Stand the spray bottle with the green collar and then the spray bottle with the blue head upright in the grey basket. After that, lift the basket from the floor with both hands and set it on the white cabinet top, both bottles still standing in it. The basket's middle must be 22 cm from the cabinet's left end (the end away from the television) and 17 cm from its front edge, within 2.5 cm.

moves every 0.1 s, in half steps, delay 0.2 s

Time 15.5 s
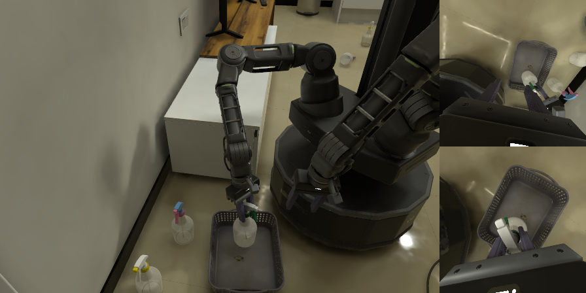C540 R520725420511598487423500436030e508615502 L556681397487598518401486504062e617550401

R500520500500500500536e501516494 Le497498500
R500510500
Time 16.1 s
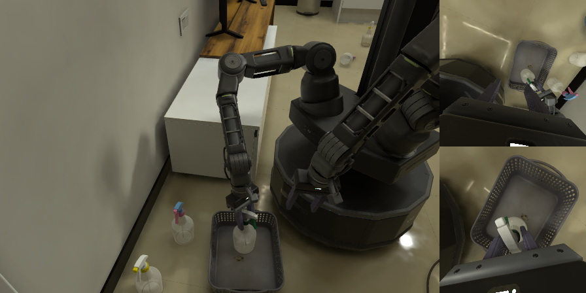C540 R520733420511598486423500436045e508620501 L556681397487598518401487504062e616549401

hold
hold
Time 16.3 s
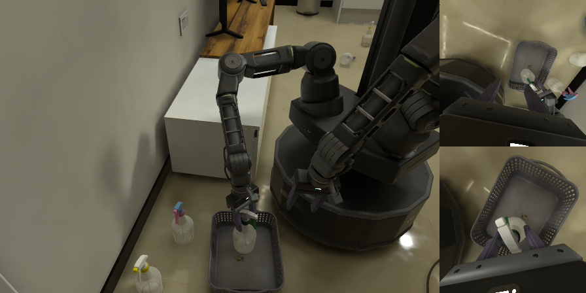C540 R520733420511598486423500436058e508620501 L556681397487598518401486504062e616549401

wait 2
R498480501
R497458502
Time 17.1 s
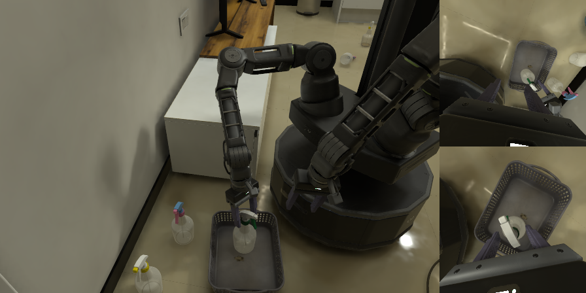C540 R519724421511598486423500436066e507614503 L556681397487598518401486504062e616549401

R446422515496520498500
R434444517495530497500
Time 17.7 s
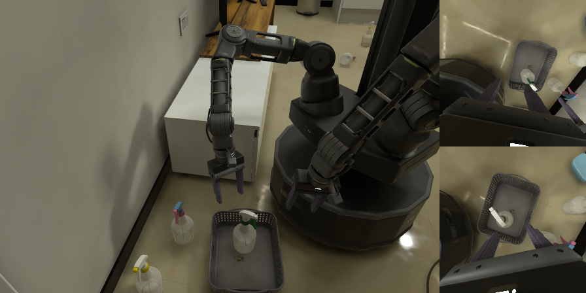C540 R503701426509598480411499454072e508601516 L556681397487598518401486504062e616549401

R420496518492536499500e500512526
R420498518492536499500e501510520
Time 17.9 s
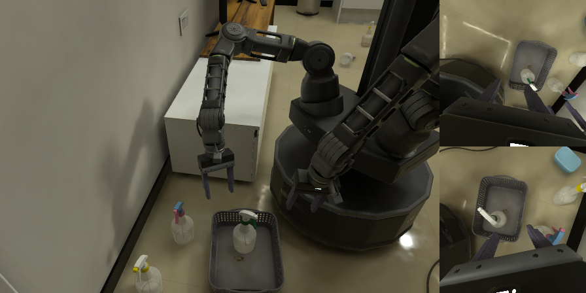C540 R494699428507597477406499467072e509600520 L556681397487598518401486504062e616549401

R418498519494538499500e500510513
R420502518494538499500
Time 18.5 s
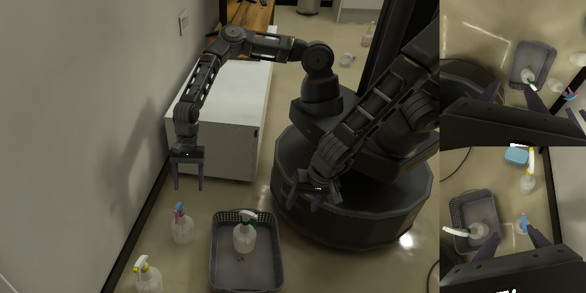C540 R467700434497595468400499509072e508605524 L556681397487598518401486504062e616549401

R492520496
hold
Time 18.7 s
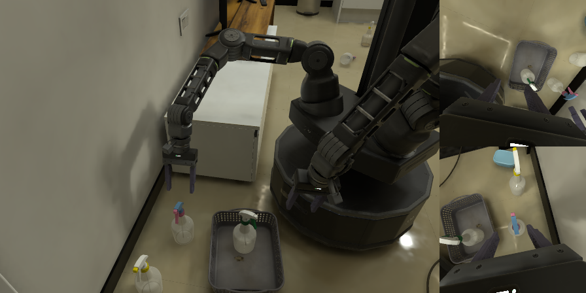C540 R461704435495594466401501517072e508608524 L556681397487598518401486504062e616549401

R501498502500500500500
hold
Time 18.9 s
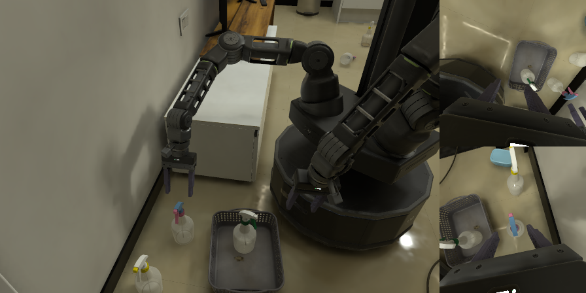C540 R460707434494594467402500518072e507610522 L556681397487598518401486504062e616549401

R500500500
R499516498
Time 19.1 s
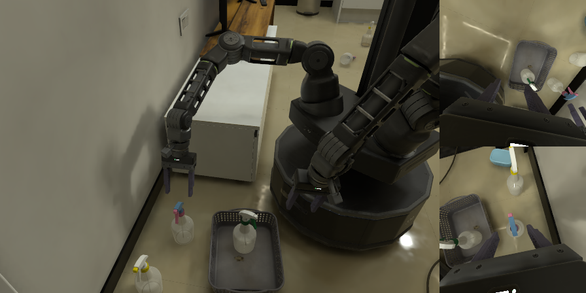C540 R460707434494594467402500518072e507610522 L556681397487598518401486504062e616549401

R499536496500498500500
R498562491e495548481
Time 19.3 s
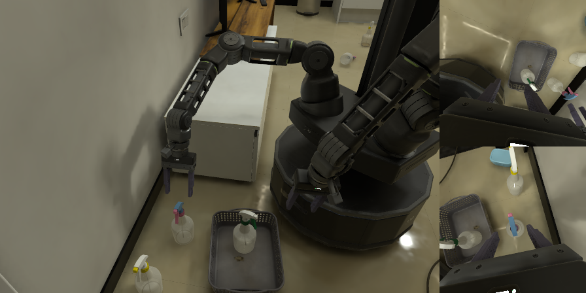C540 R460707434494594466402500519072e507610522 L556681397487598518401486504062e616549401

R496580485498498501493e499564476
R496580482498498501500
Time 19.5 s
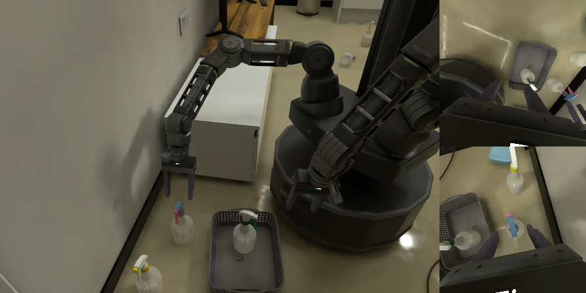C540 R460712434494594467402500518072e507612521 L556681397487598518401486504062e616549401

R498570484
R498554488501500502493
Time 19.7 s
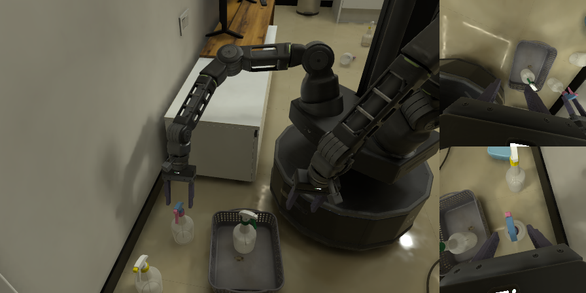C540 R459722432495594466401501517072e507620518 L556681397487598518401486504062e616549401

R498536491
R499518496501500502493
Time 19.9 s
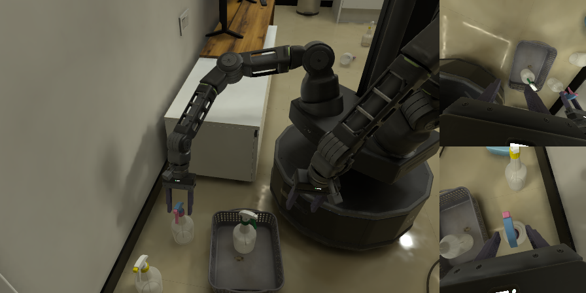C540 R459728431495594466401501516065e507625515 L556681397487598518401486504062e616549401

hold
R500498500498500501495
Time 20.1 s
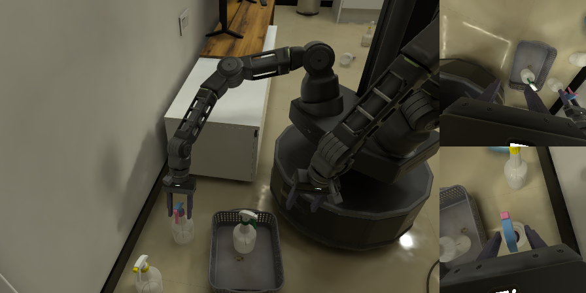C540 R459733430495594467401500517056e508628512 L556681397487598518401486504062e616549401

hold
R500498500500500500493
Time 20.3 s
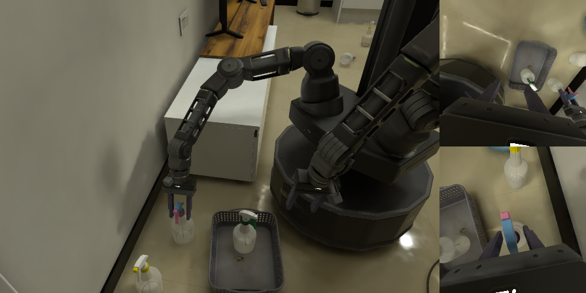C540 R459733429494594467401500516049e508629511 L556681397487598518401486504062e616549401

hold
R500498500500500500493
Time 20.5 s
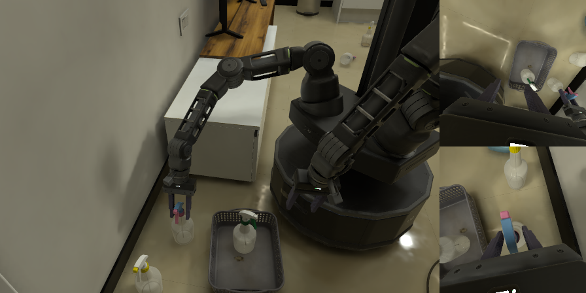C540 R459733430494594466401500516044e508629512 L556681397487598518401486504062e616549401

hold
R501498502500500500493
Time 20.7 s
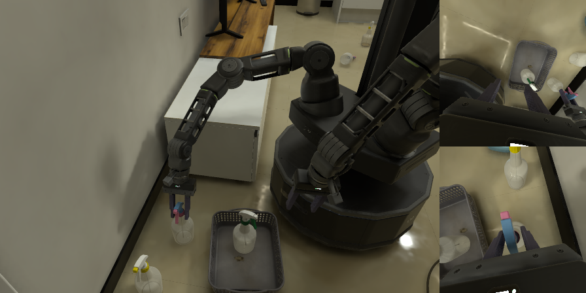C540 R459733429494594466401500516037e508629512 L556681397487598518401486504062e616549401

hold
R500498500500500500493
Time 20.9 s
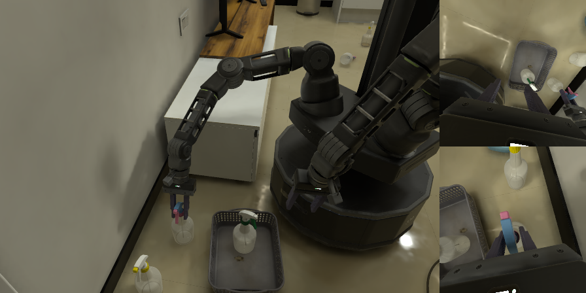C540 R459733429494594466401500516031e508629512 L556681397487598518401486504062e616549401

hold
hold
hold
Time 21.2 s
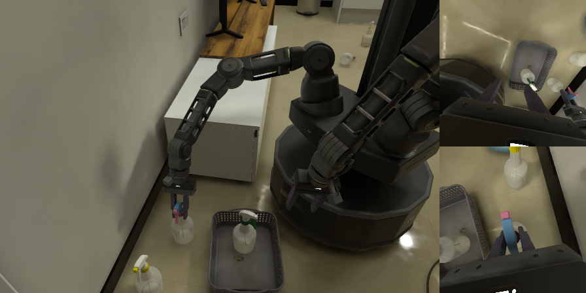C540 R459733430494594466401500516030e508629512 L556681397487598518401486504062e616549401

hold
R500482500
R500466500
R500442500
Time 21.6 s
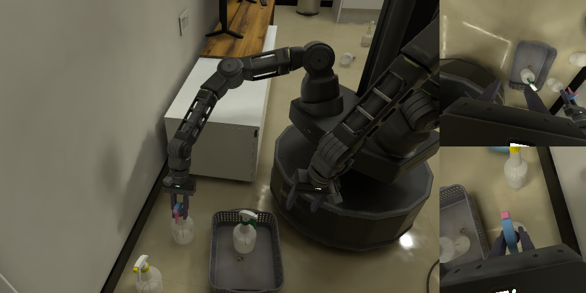C540 R459733429494594466401500516030e508629512 L556681397487598518401486504062e616549401

R503422500e495456519
R511408494500494500500e499448524
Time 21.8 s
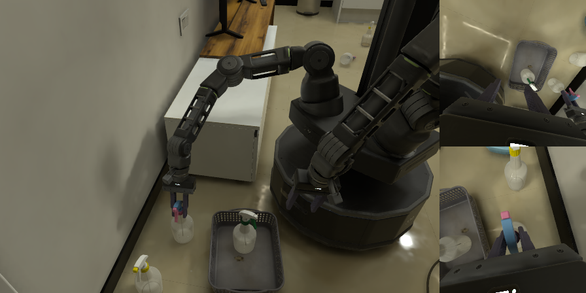C540 R459730429494594466401500516030e507626513 L556681397487598518401486504062e616549401

R522404485500488500500e498452514
R541414475500480500500e502452509
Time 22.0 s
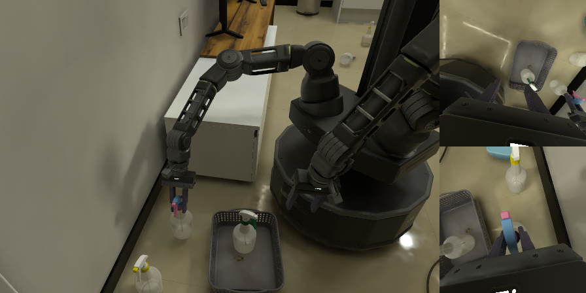C540 R459722429494594466401500516030e507621515 L556681397487598518401487504062e616549401

R560430463500474500500e502460496
R577454452499472498500e500478484
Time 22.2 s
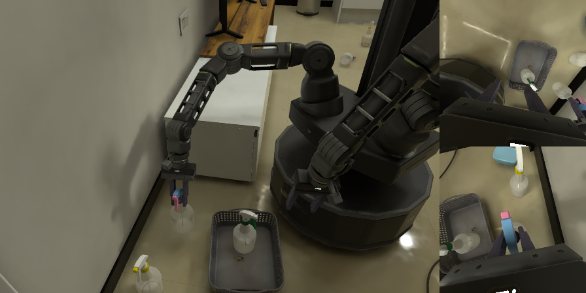C540 R461711428495594466401499512030e507615517 L556681397487598518401487504062e616549401

R586474447499470498500e500492477
R591488444500470500500e500500467
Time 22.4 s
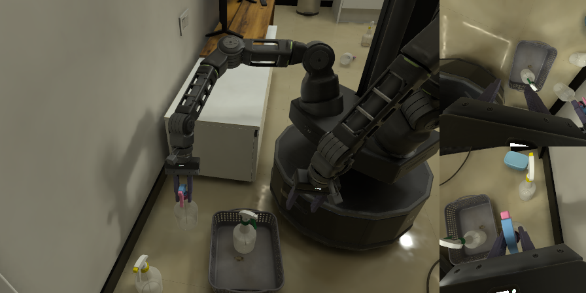C540 R467704424498594466400499502030e507610517 L556681397487598518401487504062e616549401

R591494444500472500500
R591498444500472500500
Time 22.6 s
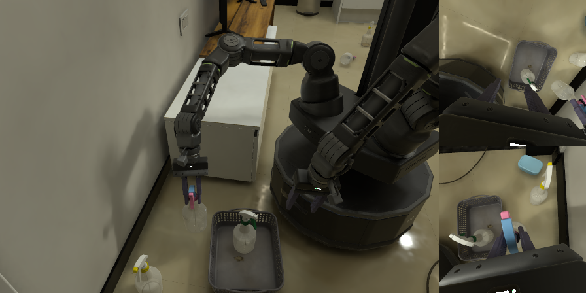C540 R477701418503594466400500491030e507609515 L556681397487598518401487504062e616549401

R592498445500470500500
R592498445499470498500
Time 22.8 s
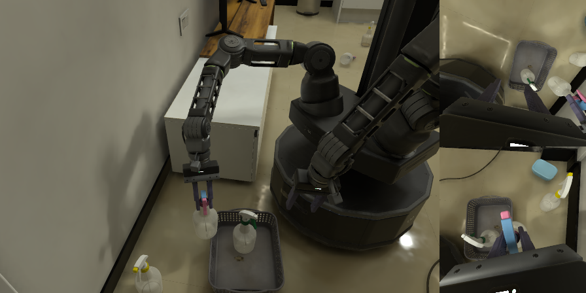C540 R487700412506594466402500480030e507609511 L556681397487598518401486504062e616549401

R590498446499472498500e506512449
R583500450500476500500e507516448
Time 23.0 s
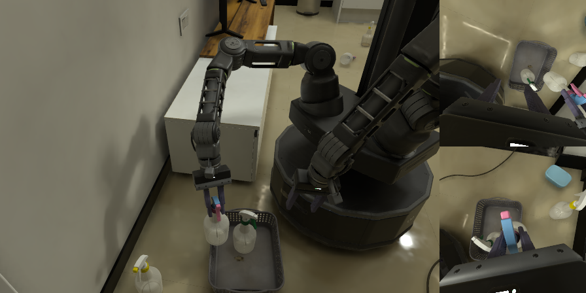C540 R496700406510594467405499469030e507609506 L556681397487598518401486504062e616549401

R575504453500482500500
R555510467500490500500
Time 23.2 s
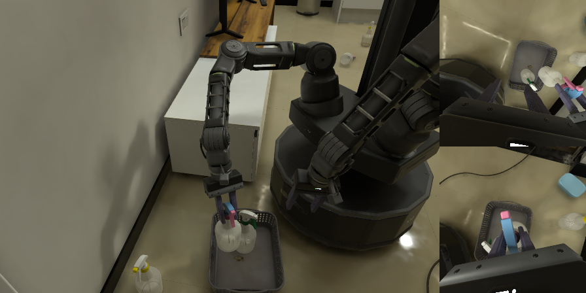C540 R506700400514594469409500459030e508610500 L556681397487598518401486504062e616549401

R532512480
R514508492
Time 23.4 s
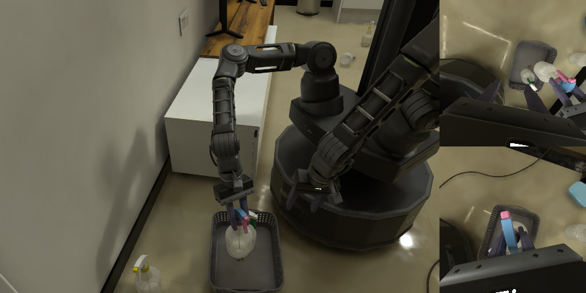C540 R515701394516594470412500453030e509611495 L556681397487598518401486504062e616549401

hold
hold
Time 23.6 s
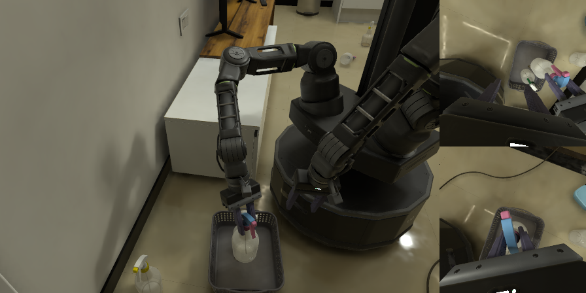C540 R518702392516594471413500451030e510611492 L556681397487598518401486504062e616549401

hold
R502512499
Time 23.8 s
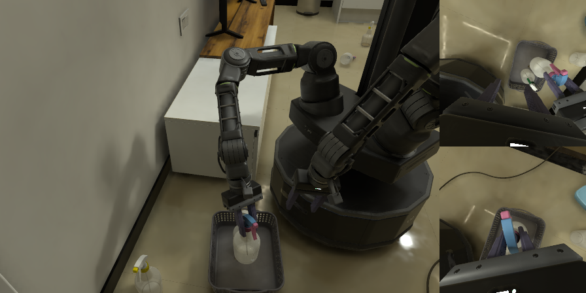C540 R519703392517594470413500451030e510612492 L556681397487598518401486504062e616549401

R502532499
R502556499
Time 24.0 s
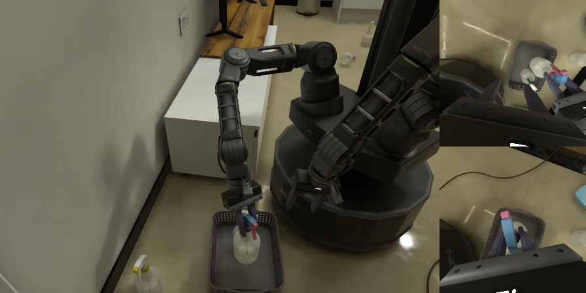C540 R519703392517594470413500451030e510612492 L556681397487598518401486504062e616549401

R500576500e504550492
R502584499
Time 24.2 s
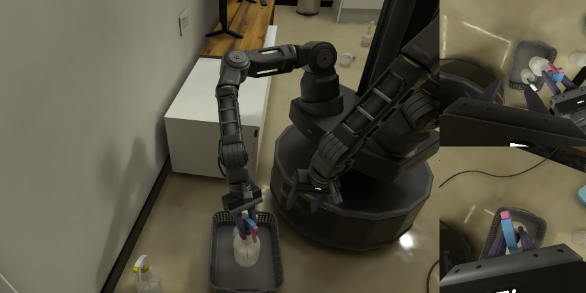C540 R519708391517594470413500451030e510613491 L556681397487598518401486504062e616549401

R500582500
R500562500
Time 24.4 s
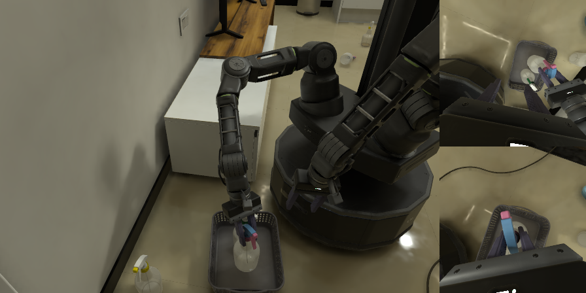C540 R519715391517594470413500451030e511619490 L556681397487598518401486504062e616549401

R498544501
R498528501
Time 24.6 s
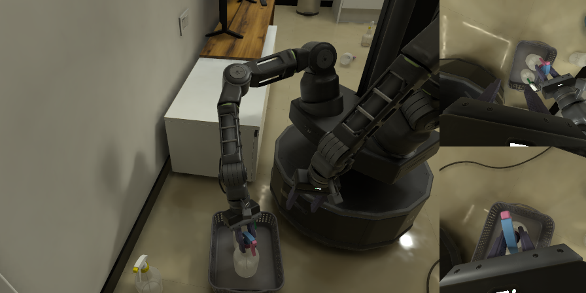C540 R519726391517594471413501451030e512624488 L556681397487598518401486504062e616549401

R501520502498500501536
R500510500
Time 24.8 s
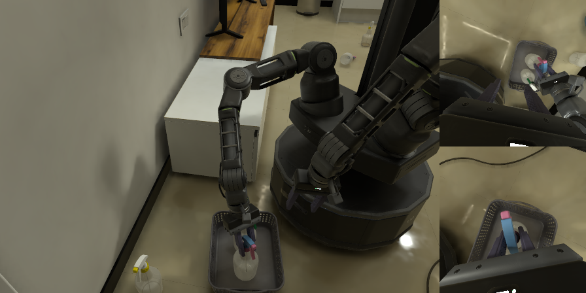C540 R519730391517594470413500451030e512627487 L556681397487598518401486504062e616549401

R500502500500500500500
hold
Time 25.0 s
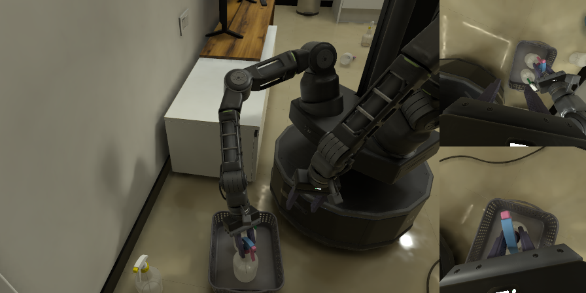C540 R519732391516594470413500451032e513629486 L556681397487598518401486504062e616549401

hold
hold
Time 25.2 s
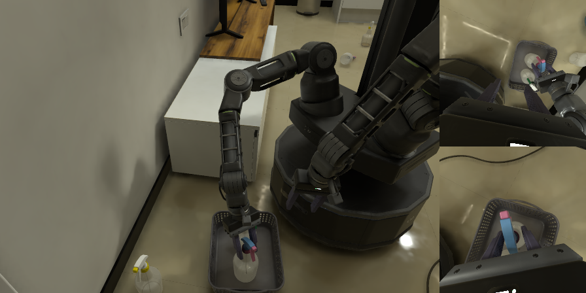C540 R519733391517594470413500451050e513629486 L556681397487598518401486504062e616549401

hold
hold
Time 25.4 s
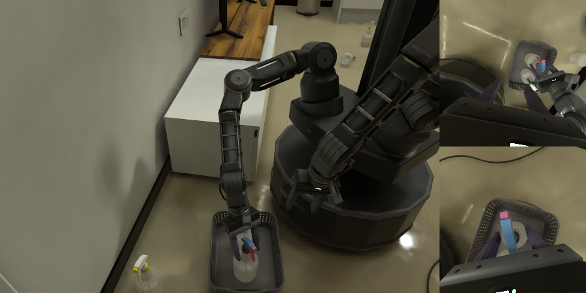C540 R519733391517594470413500451066e513629486 L556681397487598518401486504062e616549401

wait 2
R500484503 L498508501
R498464504 L498520504
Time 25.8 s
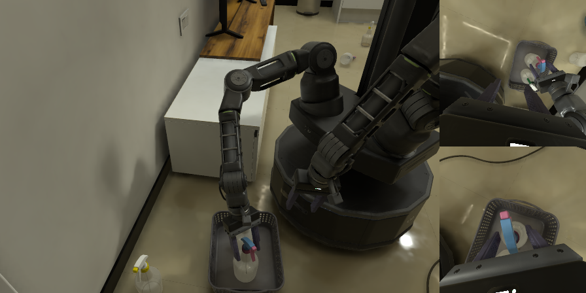C540 R519733391517594470413500451066e513629486 L556681397487598518401486504062e616549401

R495438509e488468520 L498534507
R490420513e485460530 L496548508
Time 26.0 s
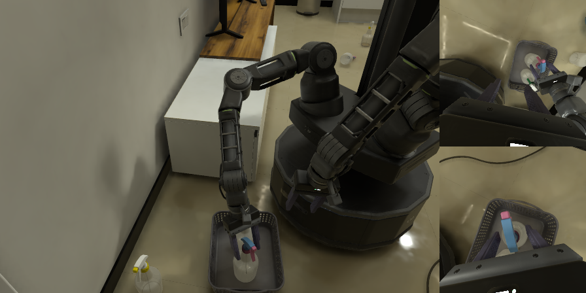C540 R519730391516594470413500451066e513628487 L556682397487598518401486504062e616549401

R476414521500502500500 L493560508
R462424530503506500496 L493568511
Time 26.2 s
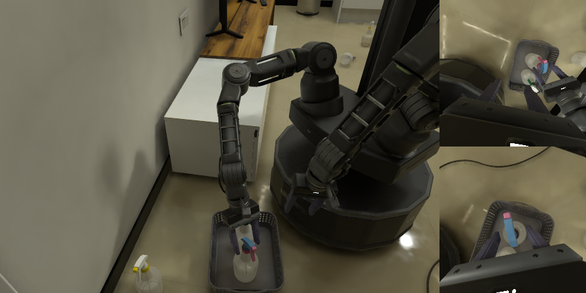C540 R519725392516594470413500451066e511624489 L556685398487598518401487504062e613551400

R449462533507516502500 L493574511
R441506532510528503500 L492576512
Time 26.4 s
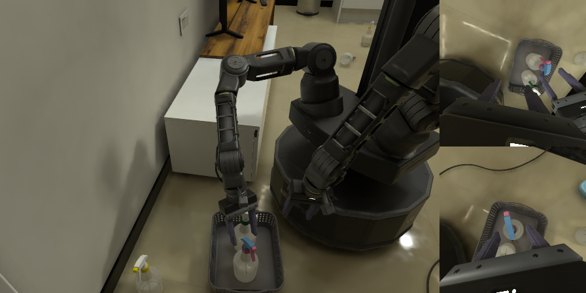C540 R515714395515594470412499453066e510619493 L555694399488598518401487504062e608555399

R444532529510534503500 L492574512
R449540525509534505500e501510494 L492574512
